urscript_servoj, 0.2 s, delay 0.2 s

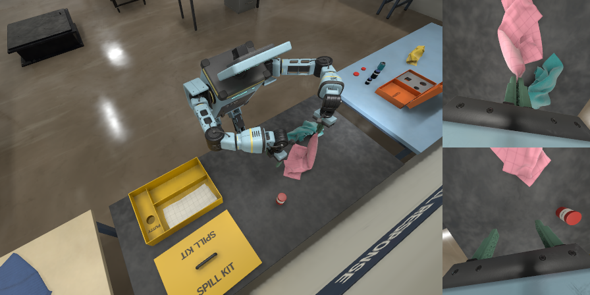R joints 123 17 -90 77 96 -93 -30, 566 -70 983, -1 0 -100, 100 0 -1, 77. L joints 130 48 -96 94 96 -84 -42, 569 268 1003, 14 -8 -99, -99 -5 -14, 3. Torso joints 403. Base. Camera 902 -546 1973, -48 23 -85, 52 85 -6
servoj([2.1518, 0.2980, -1.5664, 1.3414, 1.6760, -1.6318, -0.5223]) # right
rq_move(76) # right
servoj([2.2725, 0.8460, -1.6790, 1.6366, 1.6832, -1.4648, -0.7363]) # left
rq_move(249) # left
set_torso([0.403])
set_base([0.000, 0.000, 0.0000])

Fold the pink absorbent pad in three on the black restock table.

servoj([2.1424, 0.1962, -1.5701, 1.2440, 1.6671, -1.6211, -0.5196]) # right
servoj([2.2125, 0.9153, -1.7504, 1.6611, 1.5653, -1.3986, -0.8356]) # left
rq_move(246) # left
